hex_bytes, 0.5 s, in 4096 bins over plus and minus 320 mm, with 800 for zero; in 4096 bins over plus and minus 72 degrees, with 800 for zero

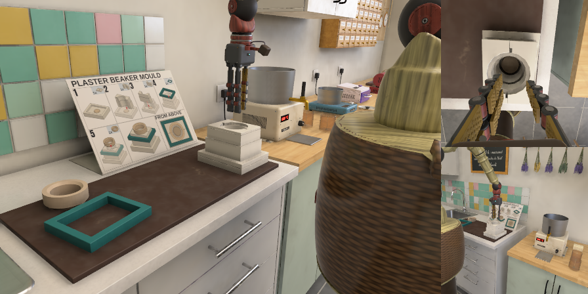R 60 205 1026, 0 100 1, 56 0 83, 37. Camera 403, 1 32 95, 100 -2 0

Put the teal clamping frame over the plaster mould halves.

7EE4B989A8057FA53CB76
